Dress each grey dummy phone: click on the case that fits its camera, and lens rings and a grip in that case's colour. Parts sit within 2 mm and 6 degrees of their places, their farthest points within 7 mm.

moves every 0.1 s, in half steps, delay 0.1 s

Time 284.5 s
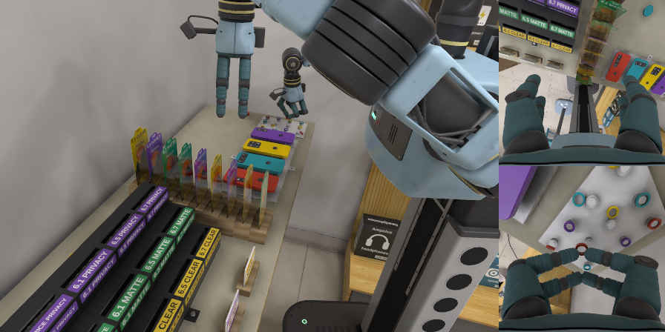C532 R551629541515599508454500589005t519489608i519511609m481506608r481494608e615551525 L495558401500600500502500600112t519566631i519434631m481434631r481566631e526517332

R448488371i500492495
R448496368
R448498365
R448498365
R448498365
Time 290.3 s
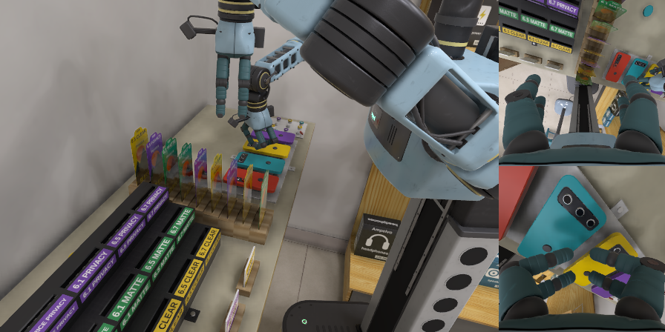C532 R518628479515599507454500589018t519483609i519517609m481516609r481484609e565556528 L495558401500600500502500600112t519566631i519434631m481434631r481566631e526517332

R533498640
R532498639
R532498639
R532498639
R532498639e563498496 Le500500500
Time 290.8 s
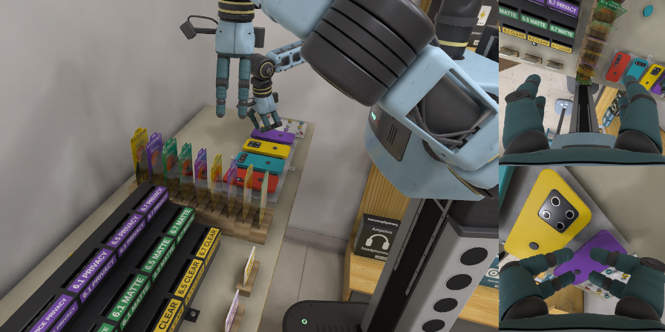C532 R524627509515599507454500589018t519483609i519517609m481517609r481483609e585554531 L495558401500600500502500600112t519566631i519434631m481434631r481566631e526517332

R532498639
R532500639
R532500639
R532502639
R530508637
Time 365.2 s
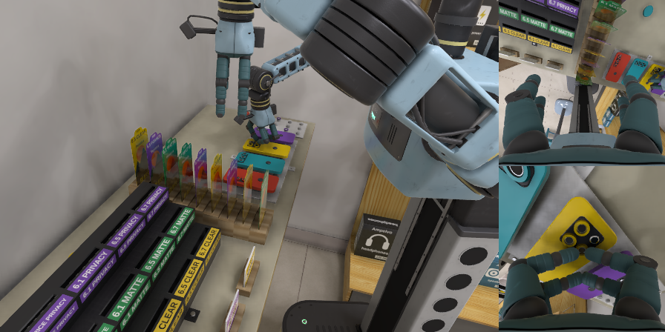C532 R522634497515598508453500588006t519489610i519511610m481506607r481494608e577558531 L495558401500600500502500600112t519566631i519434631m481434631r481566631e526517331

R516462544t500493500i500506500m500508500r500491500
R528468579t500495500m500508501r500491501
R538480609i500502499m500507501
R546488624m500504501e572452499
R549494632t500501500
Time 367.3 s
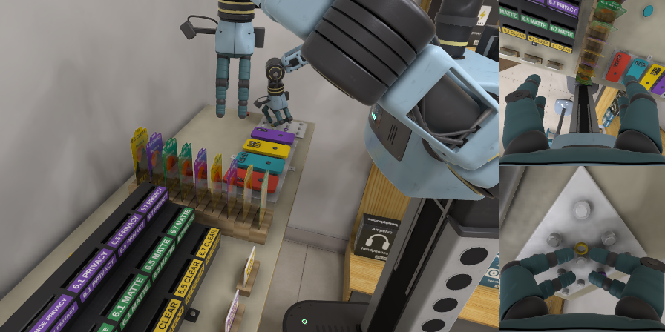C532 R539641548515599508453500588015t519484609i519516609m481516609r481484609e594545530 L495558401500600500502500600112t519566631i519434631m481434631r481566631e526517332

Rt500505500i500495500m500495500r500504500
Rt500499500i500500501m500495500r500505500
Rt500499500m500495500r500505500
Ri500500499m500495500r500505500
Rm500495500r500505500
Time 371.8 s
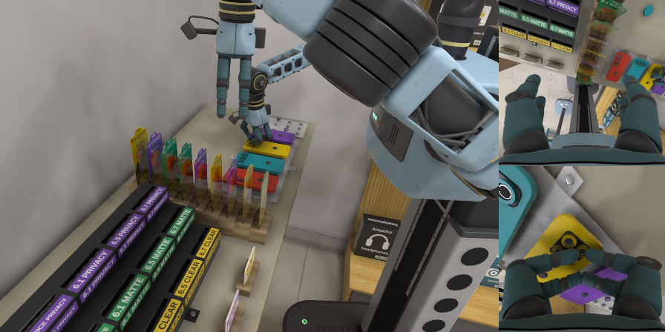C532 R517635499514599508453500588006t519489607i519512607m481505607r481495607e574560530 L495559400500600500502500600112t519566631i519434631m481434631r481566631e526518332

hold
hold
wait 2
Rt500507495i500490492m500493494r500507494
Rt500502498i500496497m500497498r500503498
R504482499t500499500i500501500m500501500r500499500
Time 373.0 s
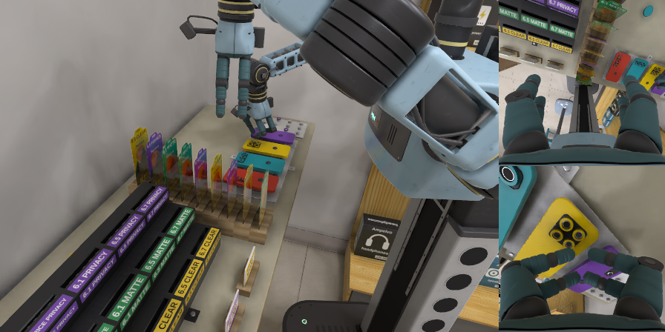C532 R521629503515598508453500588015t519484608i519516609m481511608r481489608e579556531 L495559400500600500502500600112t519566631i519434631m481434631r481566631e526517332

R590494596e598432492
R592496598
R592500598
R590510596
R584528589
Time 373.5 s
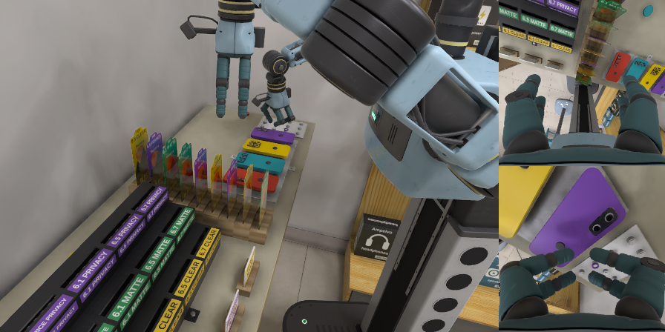C532 R537628522515599508453500588017t519484609i519517609m481516609r481484609e598542529 L495558401500600500502500600112t519566631i519434631m481434631r481566631e526517332

R572546575
R550556552
R530556529
R513538512
R505520503
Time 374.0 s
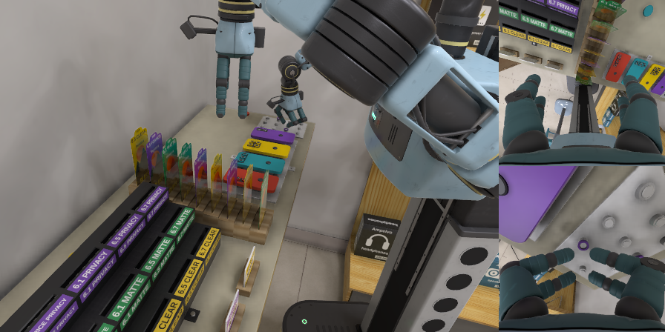C532 R550635535515599508453500588017t519484609i519517609m481516609r481484609e604537527 L495558401500600500502500600112t519566631i519434631m481434631r481566631e526517332

hold
hold
hold
hold
R502502499t500504500i500495500m500495500r500505500
R502504499
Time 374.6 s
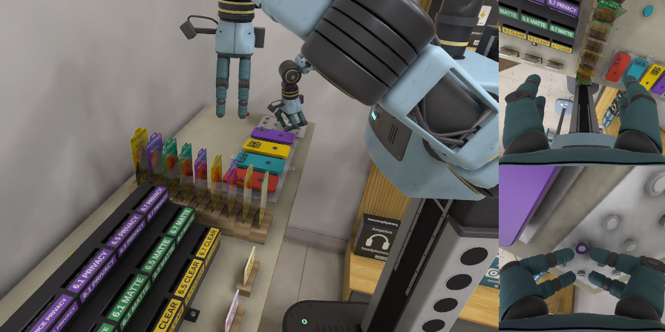C532 R551639536515598508453500588017t519484609i519517609m481516609r481484609e603538528 L495558401500600500502500600112t519566631i519434631m481434631r481566631e526517332

R502504499t500504500
Rt500504500i500495500m500495500r500505500
Ri500498500m500495500r500505500
Rt500499500i500501500m500495500
R502502499500502500500i500501500m500495500r500505500
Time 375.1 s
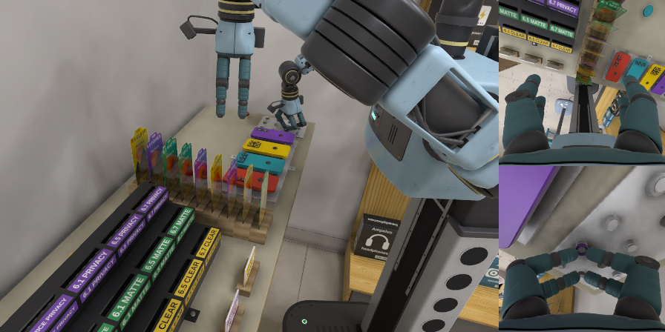C532 R551640537515598508453500588007t519489609i519512609m481510609r481490609e603538528 L495558400500600500502500600112t519566631i519434631m481434631r481566631e526517332

Rt500501500i500498499m500499499r500501499
Rt500503499i500495498m500498498r500503498
Rm500498497
hold
Rt500503499i500495498m500497498r500503498
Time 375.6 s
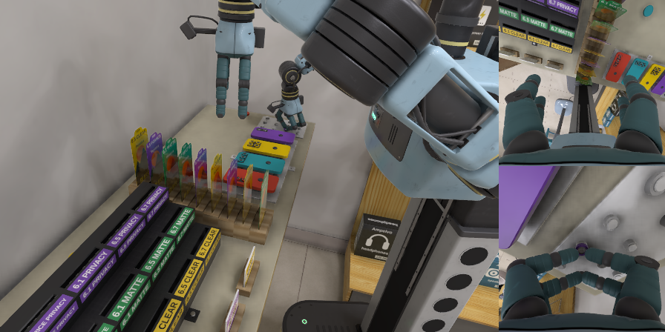C532 R551640536515599508454500589006t519489608i519511608m481507608r481494608e603538528 L495559400500600500502500600112t519566631i519434631m481434631r481566631e526517332

R502498499t500504498i500495497m500497498r500503497
R502484499i500494496m500496497r500504497
R500466497i500493496r500504497
R491442489
R476428478t500503499i500496498m500498499r500501499e516494494
R450434463e494512505
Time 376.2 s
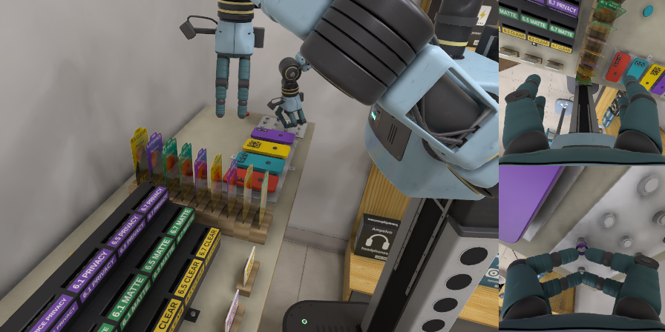C532 R550636536515598508454500589006t519489609i519511609m481506607r481494607e604537527 L495559401500600500502500600112t519566631i519434631m481434631r481566631e526517332

R427452449t500504498i500495497r500502499
R414474442t500504497i500494496m500497498r500504498
R412490441i500493495m500496497r500504497
R427504449t500503498i500495497m500498499r500502499
R448512460t500502498i500496497r500501499
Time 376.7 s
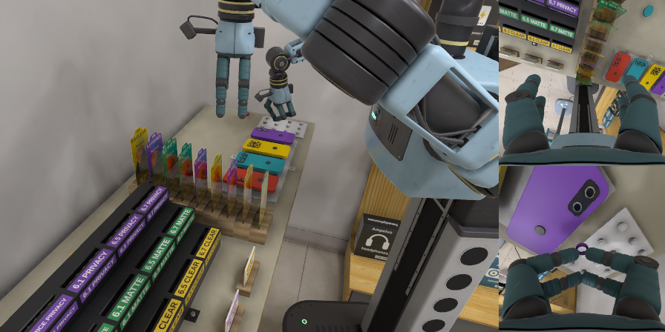C532 R538627529516598508454500589006t519489609i519512609m481506608r481494608e598542529 L495559401500600500502500600112t519566631i519434631m481434631r481566631e526517332

R471512475m500499499
hold
Rt500503499m500498499
hold
hold
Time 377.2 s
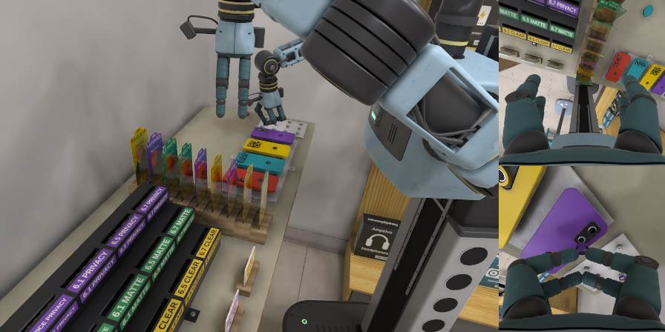C532 R530629523516598508454500589006t519489609i519512609m481507608r481494608e591546531 L495558401500600500502500600112t519566631i519434631m481434631r481566631e526517332

hold
R502510496t500504498i500494496m500497498r500504498
R503520497498498501500t500504497m500496497
R503524497i500493495r500504497
R502522499
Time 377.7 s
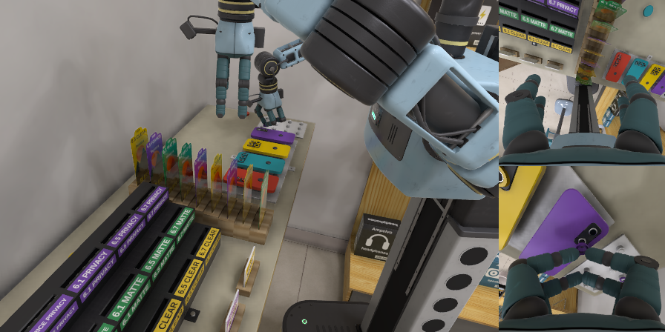C532 R530630522515598508454500589006t519489609i519512609m481506608r481494608e591547531 L495559401500600500502500600112t519566631i519434631m481434631r481566631e526517332

R502518499
R502518499
R503520497
R503524497
R503528497502500499500t500505497i500492496m500495497r500505497
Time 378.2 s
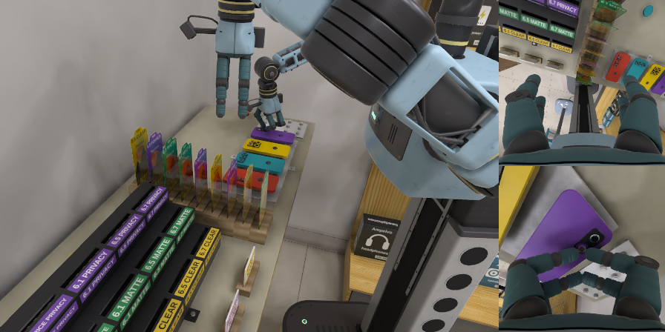C532 R530634522515599507453500588006t519489608i519512608m481506608r481494607e590548531 L495558400500600500502500600112t519566631i519434631m481434631r481566631e526517332

R502530499i500490496m500494496r500506496
R502530499t500506498i500489496m500493495r500507495
R502526499t500507498i500488495m500492494r500508494
R502508499t500508497i500487494m500491493r500509493
R502492499i500486494m500490492
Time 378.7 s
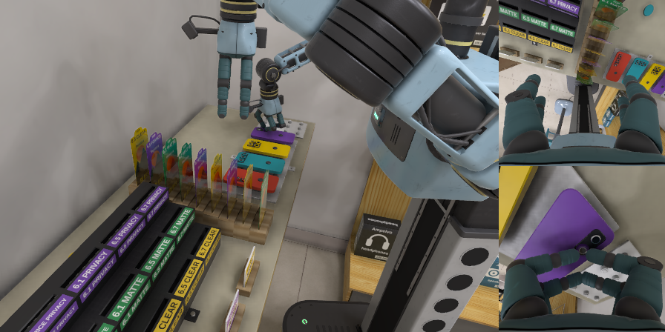C532 R530635522513599508454499589007t519490606i519513606m481506607r481495607e590548531 L496558400500600500502500600112t519566631i519434631m481434631r481566631e526517332

R502488499
hold
hold
hold
Rt500507495i500490493m500494496r500506496
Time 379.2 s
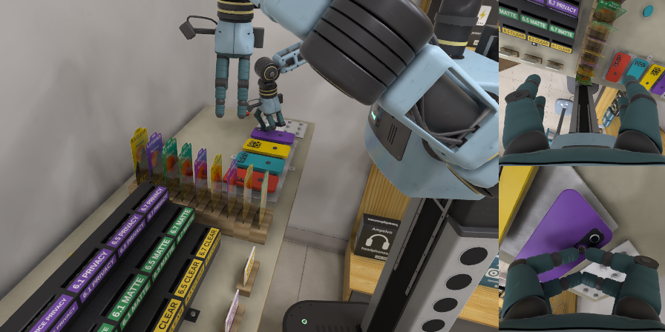C532 R530634522515599508453500588006t519489609i519511609m481505607r481495607e590548531 L495559401500600500502500600112t519566631i519434631m481434631r481566631e526517332

Ri500489492m500493495r500507495
Rt500506496i500491494m500494496r500506496
Rt500502498i500497498m500498498r500502498
Rt500499500i500501500m500501500r500499500
R503482500t500496500i500503500m500503500r500497500
R506466510t500494500i500506499m500505499r500495499
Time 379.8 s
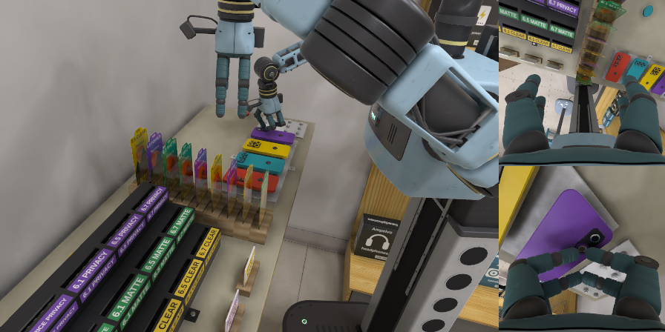C532 R530634522516598508453500588007t519489609i519512610m481507608r481493608e590548531 L495558401500600500502500600112t519566631i519434631m481434631r481566631e526517331

R518462540m500509500r500491500
R533468572i500503500m500508501r500492501
R546480600e545472491
R553488615m500503501r500497501e546476489
R556496624
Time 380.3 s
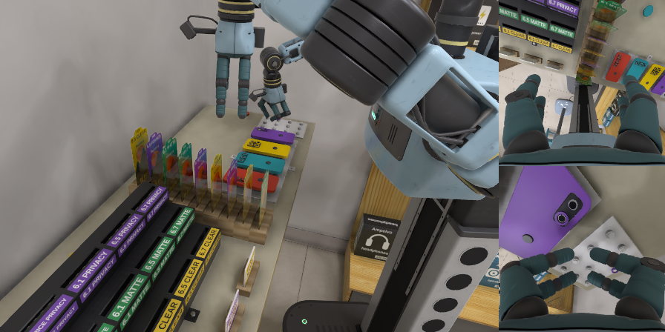C532 R535628534515599508453500588017t519484609i519517609m481516609r481485609e596543530 L495558401500600500502500600112t519566631i519434631m481434631r481566631e526517332

R556506624
R553526615
R546544600
R533556569
R520558538
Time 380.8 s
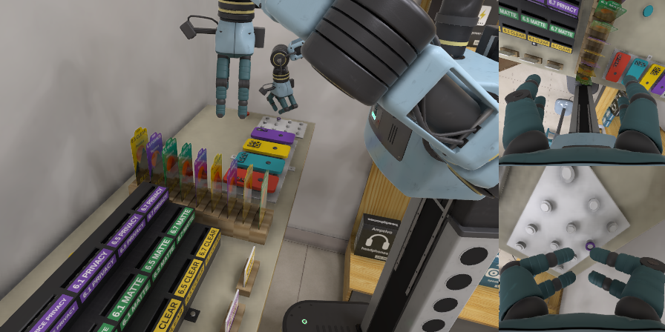C532 R544632557515599507453501588017t519484609i519517609m481516609r481484609e600541529 L495558401500600500502500600112t519566631i519434631m481434631r481566631e526517332

R510542515
hold
R503508500501500502500
hold
hold
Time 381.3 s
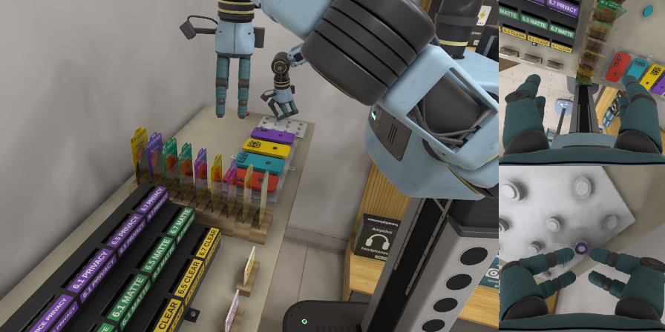C532 R546639560515599508453500588017t519484609i519517609m481516609r481484609e597543530 L495558400500600500502500600112t519566631i519434631m481434631r481566631e526517331

hold
R503502497t500505500i500495500m500495500r500505500
R503504497
Rt500505500i500495500m500495500
Rt500505500i500495500m500495500r500505500
Rt500499500i500499500m500495500r500505500
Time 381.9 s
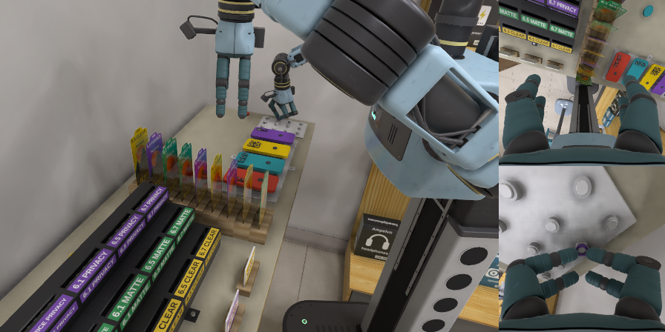C532 R546640560515599508453500588008t519488609i519513609m481512609r481488609e597543530 L495558401500600500502500600112t519566631i519434631m481434631r481566631e526517332

Rt500499500i500500499m500495500r500505500
R502502499m500495500r500505500
Rt500502499i500498499m500499499r500501499
Rt500504498i500495498m500498497r500502497
hold
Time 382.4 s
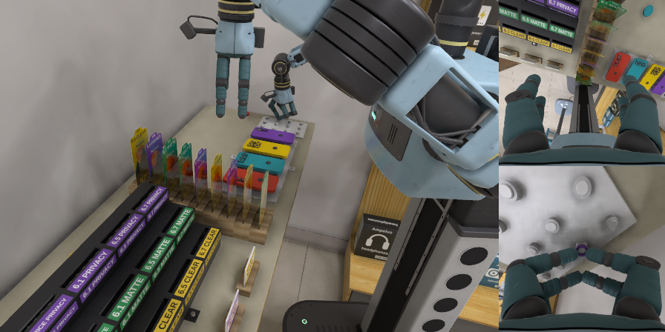C532 R546640560515599508453500588007t519489609i519512608m481507609r481493609e597543530 L495559401500600500502500600112t519566631i519434631m481434631r481566631e526517332

R503498497i500495498m500497498r500503498
R503482497i500494497m500497498r500503498
R500462494t500504498
R489438478i500493495m500496497r500504497
R475426453t500505497i500492495m500495497r500505497
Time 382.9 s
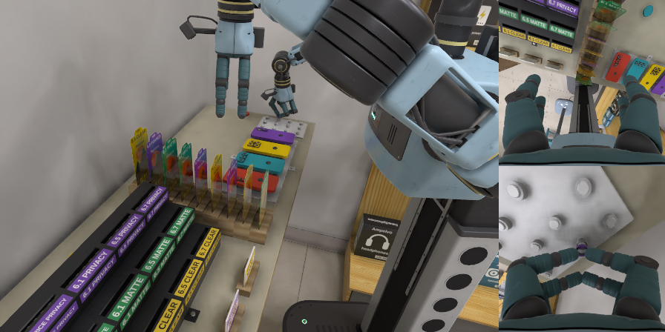C532 R546637560515599508453500588006t519489609i519511609m481506608r481494607e598542530 L495559401500600500502500600112t519566631i519434631m481434631r481566631e526517332

R459434424i500491494m500495496r500505496
R444454403t500506496m500494496r500506496e490510503
R435474390
R431488383
R434496383
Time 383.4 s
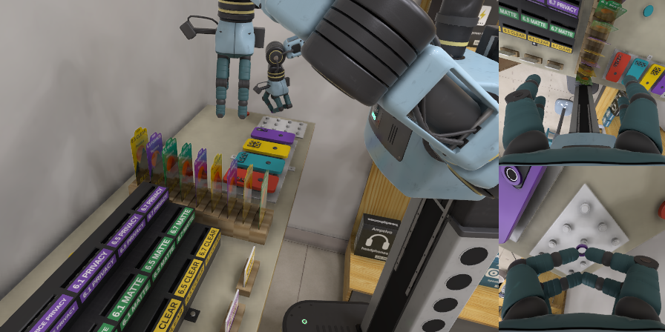C532 R536627544515599508453500588006t519489609i519512609m481506607r481494607e599541529 L495559400500600500502500600112t519566631i519434631m481434631r481566631e526517332

R436502389500500500500
R448510408
R462514430t500505497r500505497
R479512457m500495497
hold
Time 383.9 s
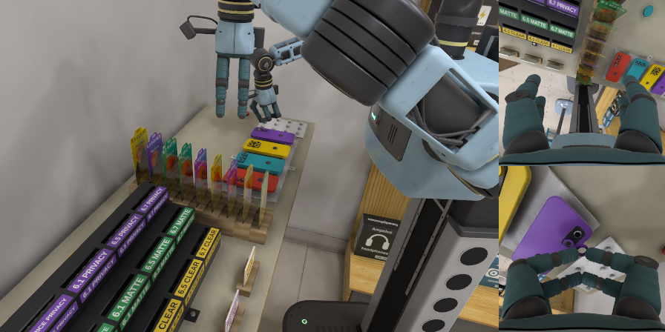C532 R525628525515598509453500588006t519489609i519512609m481506607r481494607e589548531 L495559400500600500502500600112t519566631i519434631m481434631r481566631e526517332

R498502491
hold
hold
hold
R503510497t500507495i500487490m500492493r500508493
R503520497t500508495i500487489m500491493r500509493
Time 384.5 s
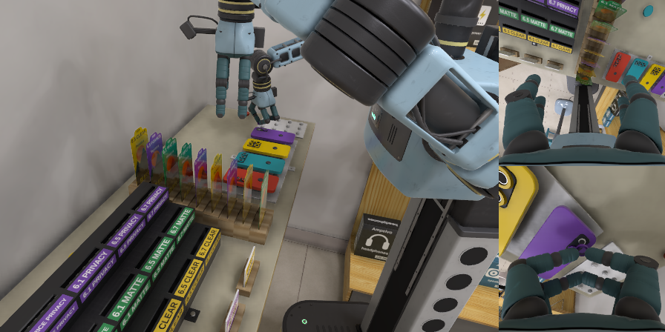C532 R524629524515599508453500588006t519489609i519512609m481506607r481494607e588549531 L495559401500600500502500600112t519566631i519434631m481434631r481566631e526517332

R503526497i500486489
R500524497t500508494m500491493r500509493
R502518499500500500500
R502516499
R503518497
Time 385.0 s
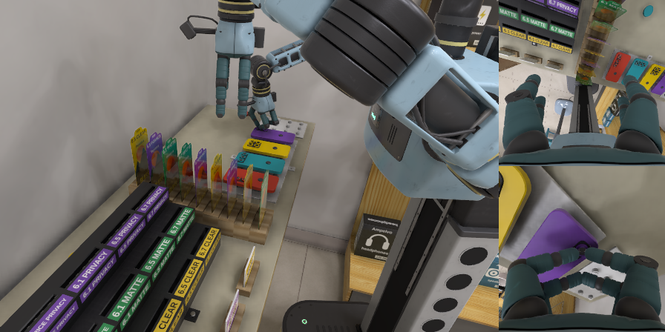C532 R524634524515598508453500588006t519489609i519511609m481505607r481495607e586551531 L495559401500600500502500600112t519566631i519434631m481434631r481566631e526517332

R503524497
R503530497
R503532497i500487491
hold
R502526499
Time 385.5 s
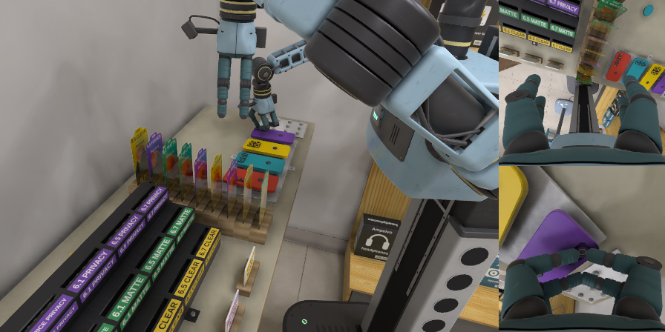C532 R524635524513599508454499589007t519490606i519512606m481505607r481495607e586551531 L496558400500600500502500600112t519566631i519434631m481434631r481566631e526517332

R502508499
R502492499
R502488499
hold
hold
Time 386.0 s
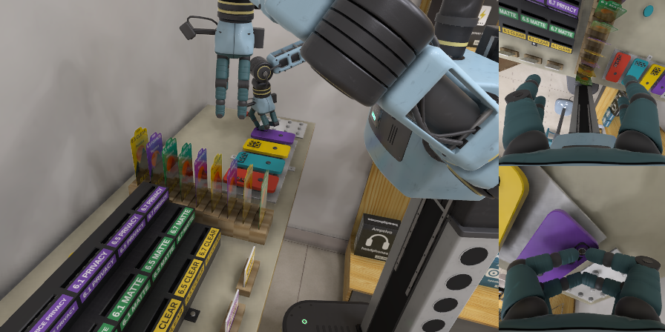C532 R524634524514599508453500589006t519489608i519511608m481505607r481495607e586551531 L495559401500600500502500600112t519566631i519434631m481434631r481566631e526518332

hold
Rt500509493i500487490
hold
Rt500507495i500490493m500493495r500507495
R502498496t500502499i500496498m500498499r500502499
R502496496t500499500i500501500m500501500r500499500
R502482496t500496500i500503500m500503500r500497500
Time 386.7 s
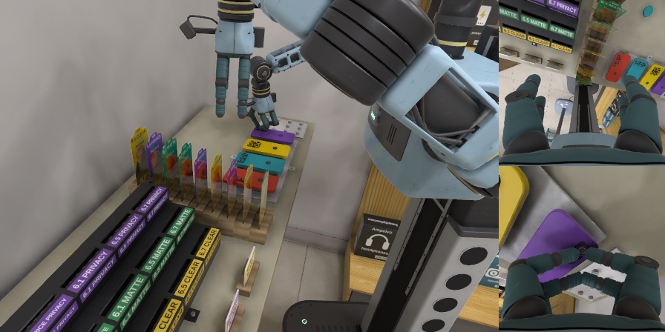C532 R524634524515598508453500589006t519489609i519512609m481506607r481495607e586551531 L495558401500600500502500600112t519566631i519434631m481434631r481566631e526517331

R502464499t500494500i500506500m500505500r500495500
R502446499m500509500r500491500
R502438499i500503500m500508501r500492501
R502452499r500494501
R502470499m500503501
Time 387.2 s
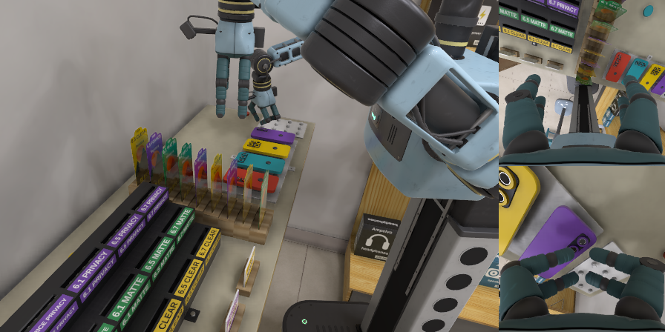C532 R524627523515599508453500588017t519484609i519517609m481514608r481487608e588549531 L495558401500600500502500600112t519566631i519434631m481434631r481566631e526517332

hold
hold
hold
hold
Rt500498503i500502502m500502503r500497503
Rt500488514i500512513m500512514r500488514
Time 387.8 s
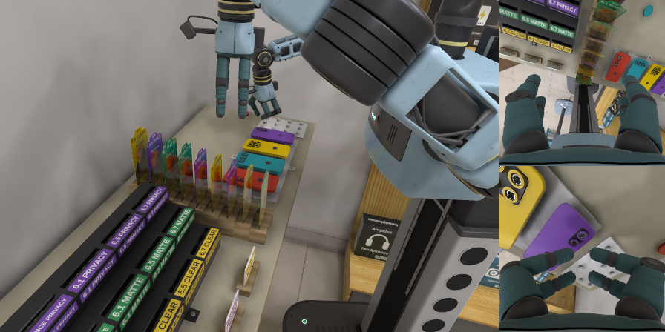C532 R524624524515599508453500588017t519483609i519517609m481516609r481484609e589548531 L495559401500600500502500600112t519566631i519434631m481434631r481566631e526517332

Rt500472521i500530522m500530522r500470522
Rt500461519i500542520m500542520r500458520
Rt500463509i500538511m500538511r500462511
Ri500522503m500523503r500477503
Rt500489499i500512499m500513499r500487499
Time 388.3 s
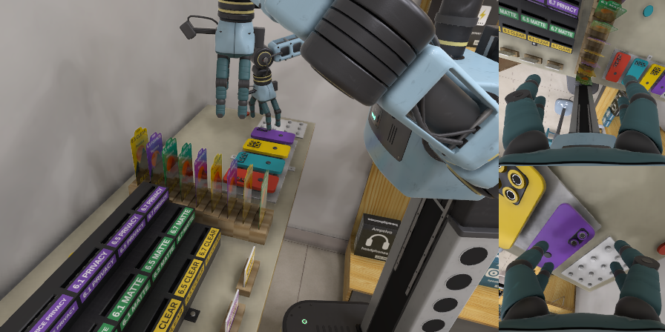C532 R524624524515599508453500588102t519441632i519558632m481558632r481442632e589548531 L495558401500600500502500600112t519566631i519434631m481434631r481566631e526517332

hold
hold
R499500511t500512500i500489500m500489500r500511500
R494500526500502500500m500488500
R487500543498510501500t500511500r500511500
